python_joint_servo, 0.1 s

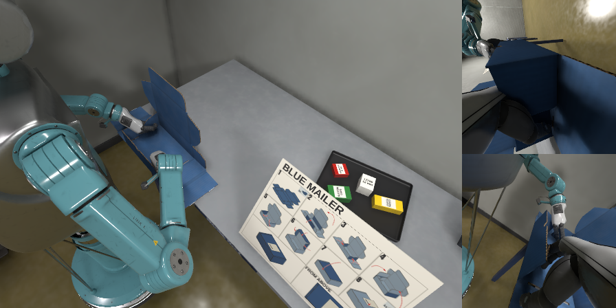R joints 16 49 -45 130 54 -54 -22, 297 -107 805, 2 10 -99, 25 96 10, 59, tips 15 10 124, 21 84 125, 4 85 125. L joints -1 38 -35 124 20 -32 -60, 399 114 802, 79 0 -61, 0 100 0, 0, tips 17 -36 124, 23 -49 125, 4 -49 123. Torso joints 297. Base. Camera 98 -679 1622, 42 45 -79, 74 -68 1
right.servo_j([0.276, 0.862, -0.794, 2.266, 0.946, -0.945, -0.388])
right.gripper.move(0.059)
right.move_thumb(0.015, 0.010, 0.124)
right.move_index(0.021, 0.084, 0.125)
right.move_middle(0.004, 0.085, 0.125)
left.servo_j([-0.022, 0.661, -0.613, 2.165, 0.347, -0.551, -1.055])
left.gripper.move(0.000)
left.move_thumb(0.017, -0.036, 0.124)
left.move_index(0.023, -0.049, 0.125)
left.move_middle(0.004, -0.049, 0.123)
torso.move(0.297)
base.move(0.000, 0.000, 0.000)

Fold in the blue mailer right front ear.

right.servo_j([0.289, 0.923, -0.770, 2.247, 1.041, -0.910, -0.446])
right.move_middle(0.004, 0.084, 0.125)
left.servo_j([-0.033, 0.658, -0.620, 2.117, 0.326, -0.474, -1.081])
left.move_thumb(0.017, -0.054, 0.117)
left.move_index(0.020, -0.037, 0.119)
left.move_middle(0.004, -0.049, 0.122)
